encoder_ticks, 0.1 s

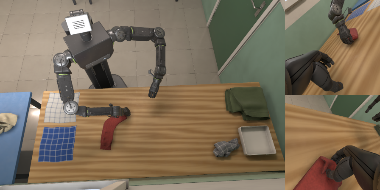R joints 70 24 -99 85 85 -50 -32, 471 -20 795, 1 -23 -97, -2 97 -23, 18, tips 13 28 103, 17 57 104, 4 59 105, -11 58 102, -23 60 92. L joints 35 69 -49 109 91 -43 -30, 475 241 902, 8 -12 -99, -57 81 -14, 52, tips 12 -7 105, 18 -71 105, 3 -72 105, -11 -72 102, -23 -72 92. Torso joints 739. Base. Camera 909 -119 2217, -32 20 -92, 54 84 0
2841,2325,916,3014,3015,1476,1680,18,13,28,103,17,57,104,4,59,105,-11,58,102,-23,60,92,2443,2831,1491,3293,3080,1555,1704,52,12,-7,105,18,-71,105,3,-72,105,-11,-72,102,-23,-72,92,739,0,0,2048

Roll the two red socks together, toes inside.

2849,2317,906,3012,3005,1458,1697,27,12,21,105,17,60,106,4,60,106,-11,57,102,-23,59,92,2443,2831,1491,3293,3080,1555,1704,52,13,-7,105,18,-71,105,3,-72,105,-11,-72,102,-23,-75,91,739,0,0,2048
